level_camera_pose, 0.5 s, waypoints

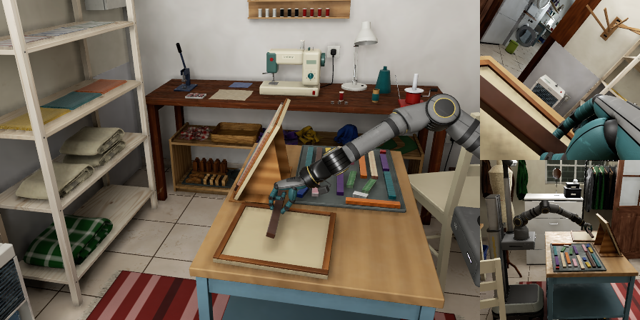R 94 634 1084, -31 95 -6, -93 -29 24, 9, tips 13 25 104, 14 55 105, 6 38 53. Base. Camera 702, -1 40 92, 100 3 0
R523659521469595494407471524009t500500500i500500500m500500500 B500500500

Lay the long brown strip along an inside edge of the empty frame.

R499664515461592496410463525000t501513497i501488497m500500501
